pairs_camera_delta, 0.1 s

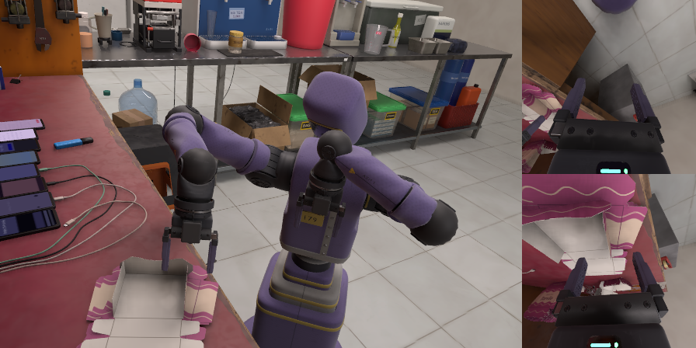R -130 162 743, -12 98 15, 98 10 16, 68. L 114 106 850, -12 87 48, 96 22 -16, 68. Camera 1400, 12 -87 -48

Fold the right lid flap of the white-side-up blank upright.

R: position x=+12 y=-39 z=-14 rotation rx=+0.0 ry=+0.0 rz=+0.1 | L: position x=+0 y=+0 z=+0
